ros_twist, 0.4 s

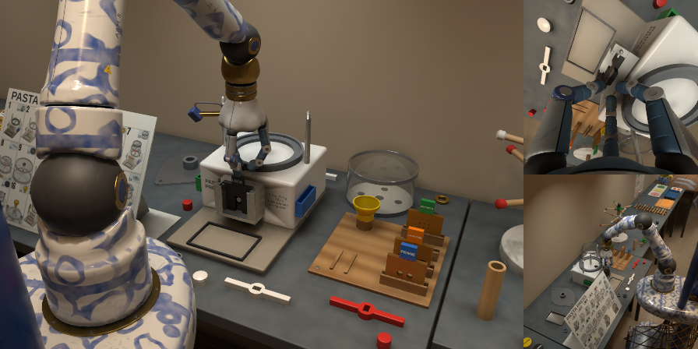R 466 -96 164, 0 1 -100, 97 -24 -1, 18, tips 0 -19 146, 13 9 145, -14 9 145. Base. Camera -427 -347 654, 85 20 -48, 22 -97 -2

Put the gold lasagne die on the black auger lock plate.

twist: {linear: {x: -0.039, y: -0.202, z: 0.020}, angular: {x: 0.00, y: 0.00, z: 0.00}}
gripper: {position: 0.023}
thumb: {thumb_x: 0.000, thumb_y: 0.000, thumb_z: 0.000}
index: {index_x: 0.003, index_y: -0.001, index_z: 0.002}
middle: {middle_x: -0.004, middle_y: 0.000, middle_z: 0.002}
cmd_vel: {linear: {x: 0.000, y: 0.000}, angular: {z: 0.000}}
